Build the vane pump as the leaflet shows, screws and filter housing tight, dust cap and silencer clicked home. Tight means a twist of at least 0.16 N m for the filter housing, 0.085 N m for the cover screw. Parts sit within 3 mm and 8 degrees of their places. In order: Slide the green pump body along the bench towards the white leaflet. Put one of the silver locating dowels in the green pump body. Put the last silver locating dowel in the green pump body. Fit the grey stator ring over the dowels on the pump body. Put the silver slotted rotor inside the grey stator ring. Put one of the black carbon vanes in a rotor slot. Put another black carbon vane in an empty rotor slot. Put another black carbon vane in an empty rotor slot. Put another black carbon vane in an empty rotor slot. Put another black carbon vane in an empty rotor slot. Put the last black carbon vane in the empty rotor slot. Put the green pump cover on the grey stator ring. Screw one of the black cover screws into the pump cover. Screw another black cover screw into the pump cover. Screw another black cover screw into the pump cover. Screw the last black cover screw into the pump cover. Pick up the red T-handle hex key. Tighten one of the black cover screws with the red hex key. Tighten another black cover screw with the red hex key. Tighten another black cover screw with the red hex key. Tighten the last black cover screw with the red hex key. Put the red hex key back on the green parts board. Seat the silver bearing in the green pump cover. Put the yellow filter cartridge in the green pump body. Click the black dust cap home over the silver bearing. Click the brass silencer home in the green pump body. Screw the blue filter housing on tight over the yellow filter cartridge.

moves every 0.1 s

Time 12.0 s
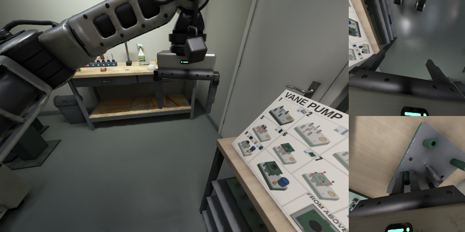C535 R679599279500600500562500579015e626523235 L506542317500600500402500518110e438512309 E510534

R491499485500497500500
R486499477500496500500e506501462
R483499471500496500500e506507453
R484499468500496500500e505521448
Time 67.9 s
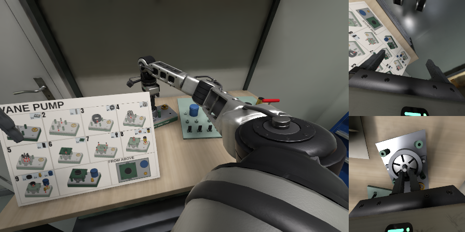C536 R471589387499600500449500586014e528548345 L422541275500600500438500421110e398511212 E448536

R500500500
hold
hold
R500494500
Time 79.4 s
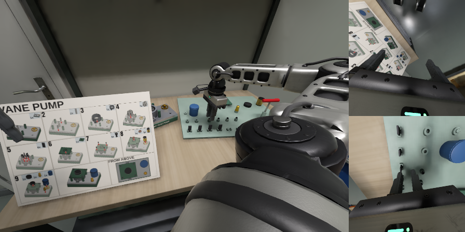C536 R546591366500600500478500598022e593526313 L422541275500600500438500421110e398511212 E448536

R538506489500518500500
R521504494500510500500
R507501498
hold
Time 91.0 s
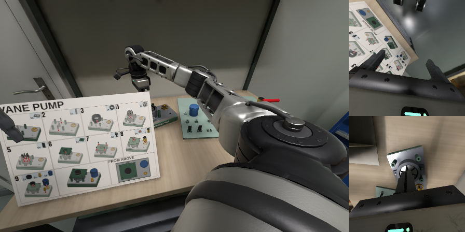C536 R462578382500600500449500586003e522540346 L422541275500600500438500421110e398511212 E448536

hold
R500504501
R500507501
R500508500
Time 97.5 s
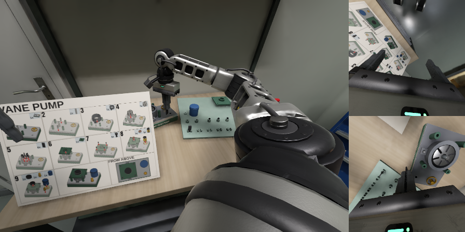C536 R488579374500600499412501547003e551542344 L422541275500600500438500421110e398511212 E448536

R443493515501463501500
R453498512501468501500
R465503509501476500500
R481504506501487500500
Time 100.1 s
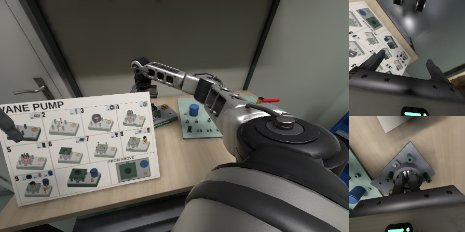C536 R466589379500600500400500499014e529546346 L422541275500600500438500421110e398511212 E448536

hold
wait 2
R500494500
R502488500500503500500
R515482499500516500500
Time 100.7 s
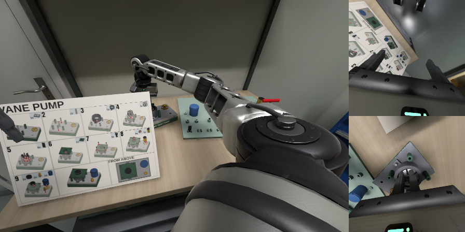C536 R467585379500600500400500503014e529545346 L422541275500600500438500421110e398511212 E448536

R531480499500531500500
R547480499500543500500
R556480498500550500508
R560481498500553500500
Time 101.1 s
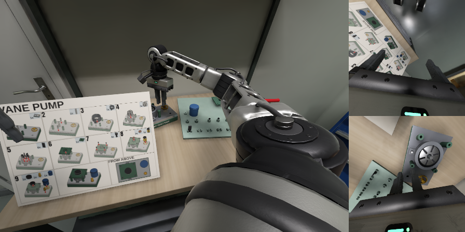C536 R487576379500600501422500562022e545542345 L422541275500600500438500421110e398511212 E448536

R562482498499554500500
R562483498499554500500
R561484498500554500500
R561484497500554500500
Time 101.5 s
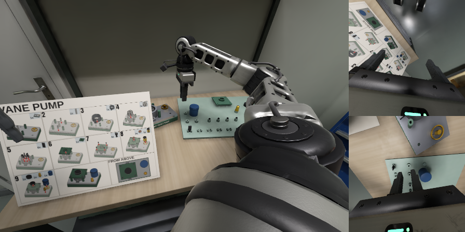C536 R514569378500600500490500599022e567536338 L422541275500600500438500421110e398511212 E448536

R561483497499554500500
R561483498499554500500
R559484498500553499500
R551487498500545499500e525490475
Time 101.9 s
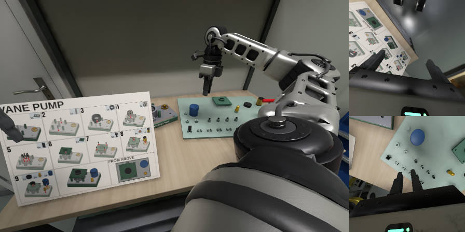C536 R539562376500600500562500578022e583528326 L422541275500600500438500421110e398511212 E448536

R539490499500534500500e516495483
R522495500499519500500
R507498500
R500500500500501499500
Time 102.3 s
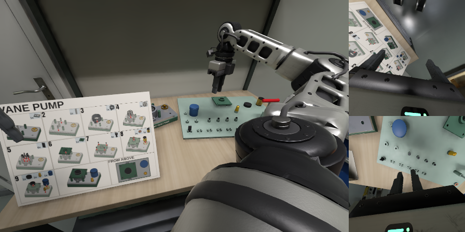C536 R547560376500600500579501561022e588527321 L422541275500600500438500421110e398511212 E448536

hold
hold
B500500501
B500500506
B500500515
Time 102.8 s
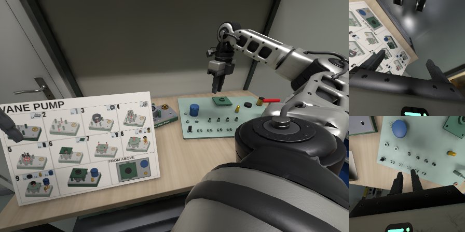C536 R547560376500600500579500561022e588527321 L422541275500600500438500421110e398511212 E448536

B500500526
R499500500 B500500536
L499500499 B500500546
R499500500 B500500555
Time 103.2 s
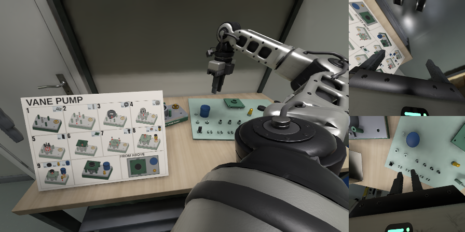C536 R547561376500600500579500561022e587527321 L422541275500600500438500421110e398511212 E448536

B500500563
R499500500500499500500 B500500569
R499500500 B500500575
B500500579
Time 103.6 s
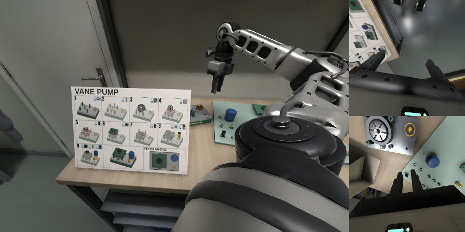C536 R546561376500600500579500562022e587527321 L422541275500600500438500421110e398511212 E448536

B500500581
B500500581
B500500580
B500500578
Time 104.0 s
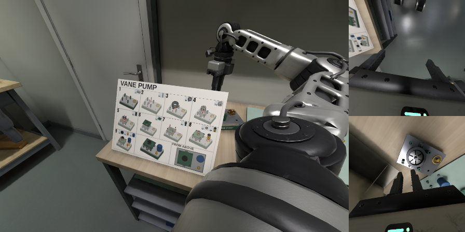C536 R546561376500600500579500562022e587527321 L422541275500600500438500421110e398511212 E448536

B500500575
B500500570
B500500563
B500500555
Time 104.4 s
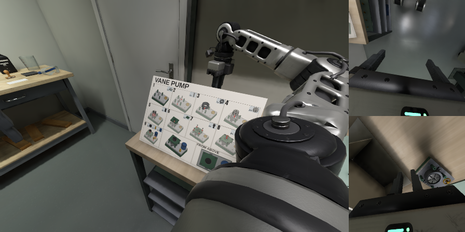C536 R546561376500600500579500562022e587527321 L422541275500600500438500421110e398511212 E448536

B500500547
R501500500 B500500537
B500500527
B500500516
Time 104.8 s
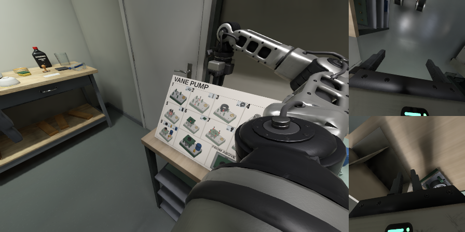C536 R546560376500600500579500562022e587527321 L422541275500600500438500421110e398511212 E448536

R502500500500501500500 L501500501 B499500506
B493500500
B483500499
B472500500
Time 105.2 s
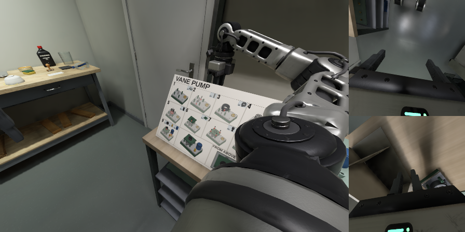C537 R547561376501600499579500561022e588527321 L422541275500600500438500421110e398511212 E448536

B462500500
B453500500
B445500500
B439500500
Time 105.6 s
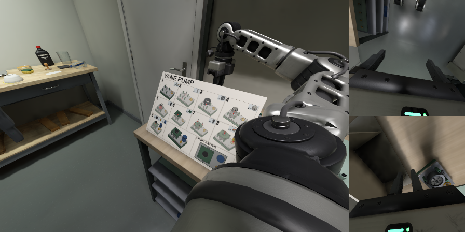C536 R547561376501600500579500561022e588527321 L422541275500600500438500421110e398511212 E448536

B435500500
B432500500
B431500500
B432500500
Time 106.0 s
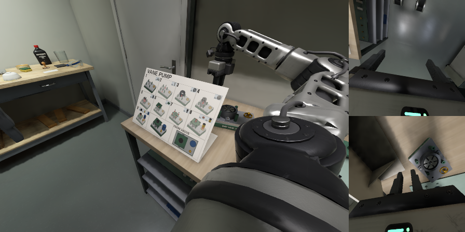C536 R547560376500600500579500561022e588527321 L422541275500600500438500421110e398511212 E448536

B435500500
B439500500
B444500500
B451500500
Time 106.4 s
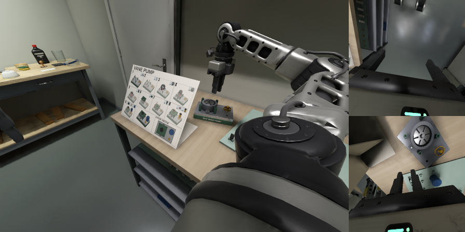C536 R547560376500600500579500561022e587527321 L422541275500600500438500421110e398511212 E448536

B460500500
B470500500
B481500500
B491500500
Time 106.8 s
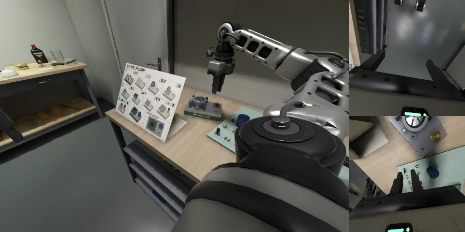C536 R547560376500600500579500561022e587527321 L422541275500600500438500421110e397511212 E448536

hold
hold
hold
hold
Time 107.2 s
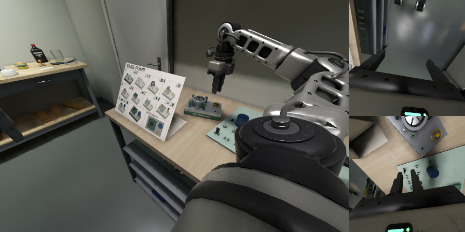C536 R547560376500600500579500561022e588527321 L422541275500600500438500421110e398511212 E448536

R502512493500499500500
R503525486500498500500
R506536479500497500500
R507544474500497501500
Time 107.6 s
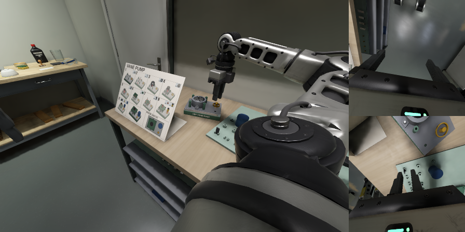C536 R548570371501600500578500563022e592525315 L422541275500600500438500421110e398511212 E448536

R507548472500497501500
R507547472500497500500e513499478
R506539477500497500500e509500484
R504529483
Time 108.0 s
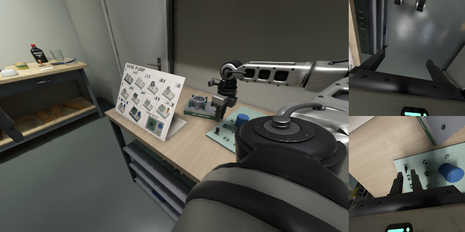C536 R551589360500600500575500566022e597524306 L422541275500600500438500421110e398511212 E448536

R503516491500499500500
R501505497500499500500
R500500500
hold
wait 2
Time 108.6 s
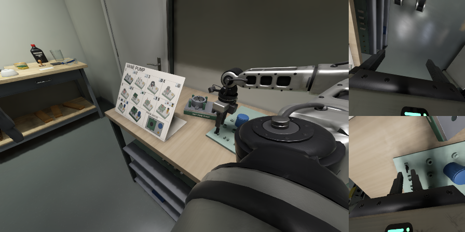C536 R551593358500600500574500567022e598523304 L422541275500600500438500421110e398511212 E448536

hold
hold
R500500501
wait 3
R499511499
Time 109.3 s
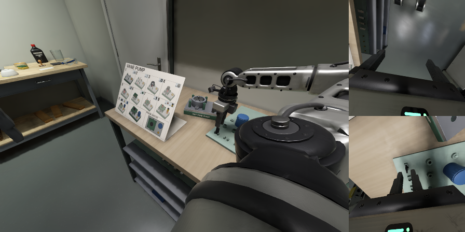C536 R551593358500600500574500567022e598523305 L422541275500600500438500421110e398511212 E448536

R499521499
R500517500
hold
hold
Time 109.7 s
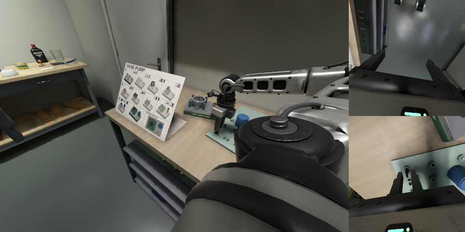C536 R551599358500600500574500567022e597523306 L422541275500600500438500421110e398511212 E448536

R500499499500500501478
hold
R500500500500500500500
hold
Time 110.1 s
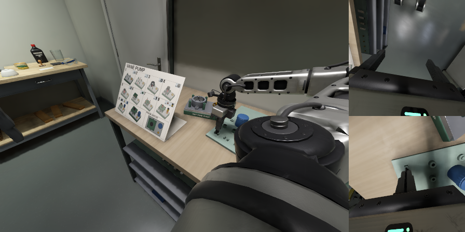C536 R551599358500600500574500567003e597523306 L422541275500600500438500421110e398511212 E448536

hold
hold
R500486500
R499471502500501500500
R494466513500506500500e497502506
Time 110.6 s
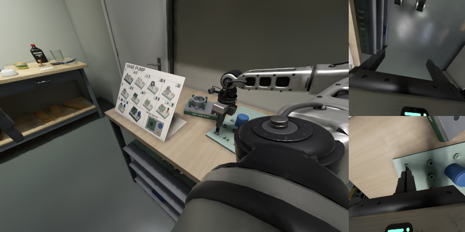C536 R551593358500600500574500567003e598522305 L422541275500600500438500421110e398511212 E448536

R488469526500511500500e490509521
R483475541500514500500
R482480551500517500500
R483484556500518500500
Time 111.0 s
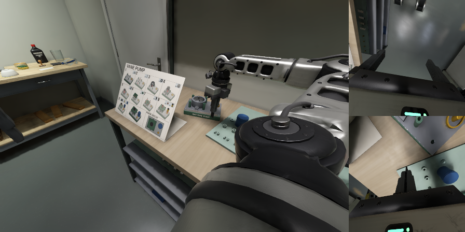C536 R545582374499600500586501551003e590527317 L422541275500600500438500421110e398511212 E448536

R484487559501518500500
R486490560501518499500
R487493558501517499500
R490499548501514499500
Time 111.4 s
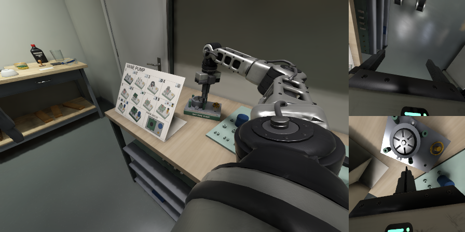C536 R539577398499600499596501527003e572535335 L422541275500600500438500421110e398511212 E448536

R493505535501511499500
R497505519501506499500
hold
hold
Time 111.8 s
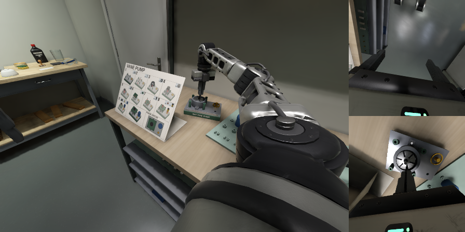C536 R537578407500600500599500517003e561537341 L422541275500600500438500421110e398511212 E448536

hold
hold
R500503501
R500505500
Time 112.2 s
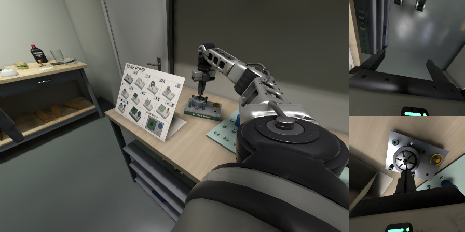C536 R537579408500600500598500517003e561537341 L422541275500600500438500421110e398511212 E448536

R500507500
R501507500
hold
R500501500
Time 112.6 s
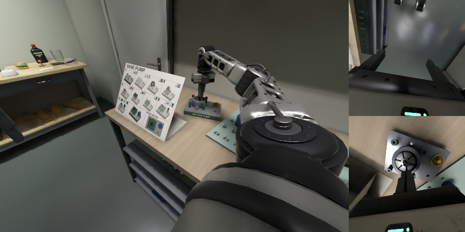C536 R537581408500600500598500517003e561538340 L422541275500600500438500421110e398511212 E448536

hold
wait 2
R500508500
R500515500
R500517500
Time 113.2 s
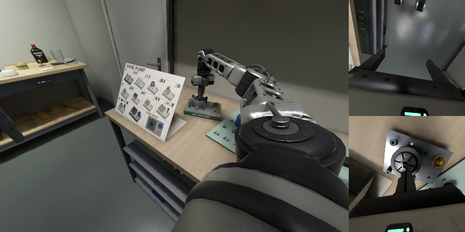C536 R537585408500600500598500517003e562538340 L422541275500600500438500421110e398511212 E448536

R500514500
R500509500
R500503500500500500514
R500501500500500500511
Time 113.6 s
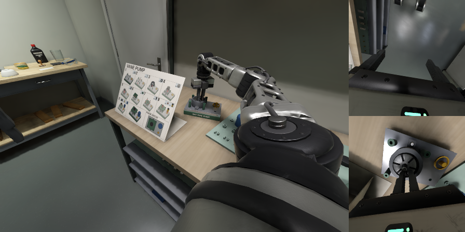C536 R537588408500600500598500517017e562539340 L422541275500600500438500421110e398511212 E448536

hold
hold
hold
hold
R500494500
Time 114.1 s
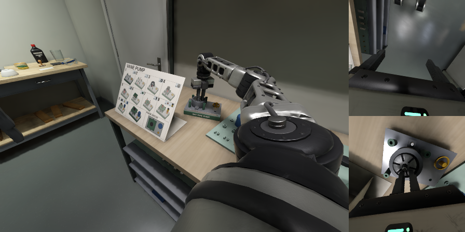C536 R537589408500600500598500517014e562539340 L422541275500600500438500421110e398511212 E448536

R502488499
R514488493
R530491486
R545497480
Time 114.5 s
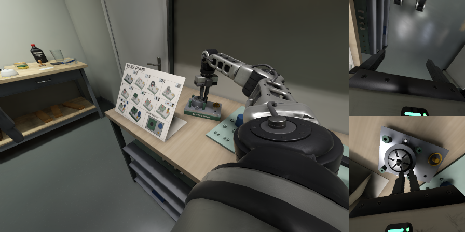C536 R543584405500600500599500517014e568537337 L422541275500600500438500421110e398511212 E448536

R552501476500501501540
R555504474500501501540e541481468
R556505473500500500540e534481469
R556506474499500500510e528484469
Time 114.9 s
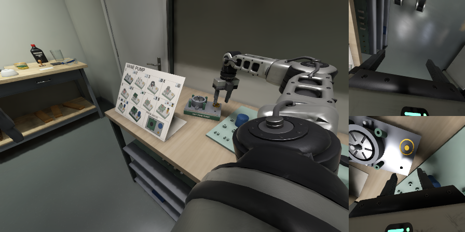C536 R566585394499600501599500517060e585528324 L422541275500600500438500421110e398511212 E448536

R556506474e524486469
R555506474
R555506474500501500500
R556506474
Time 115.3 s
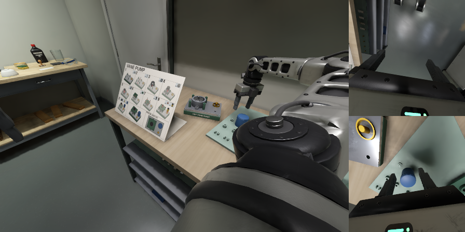C536 R589588383500600500599500516060e594523311 L422541275500600500438500421110e398511212 E448536

R556507474
R556507474e512503479
R556506474
R556507474
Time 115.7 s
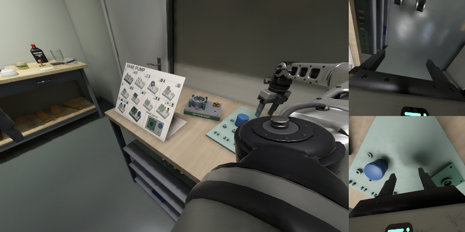C536 R613591372499600500599501516060e599523302 L422541275500600500438500421110e398511212 E448536

R555507474
R555506475500501500500
R554506475
R545505479
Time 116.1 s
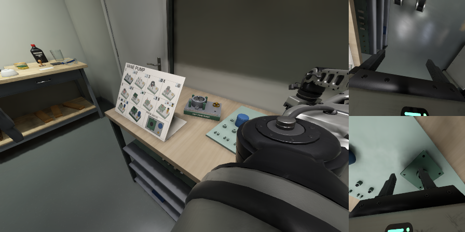C536 R637594361499600500599501515060e601527299 L422541275500600500438500421110e398511212 E448536

R534504484
R518502492
R506501497
hold
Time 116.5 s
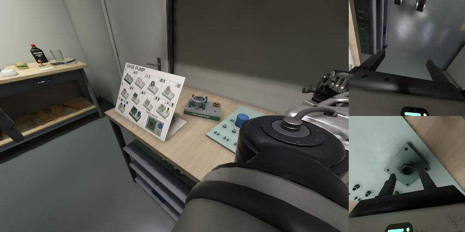C536 R646595356499600500599501515060e600530301 L422541275500600500438500421110e398511212 E448536

hold
hold
R500513501
R500524501500500499500
R500520501
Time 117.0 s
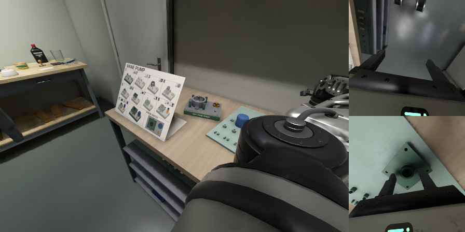C536 R646600356500600500599500515060e600533302 L422541275500600500438500421110e398511212 E448536

hold
hold
R500499500500500500460
R500500500500500500460
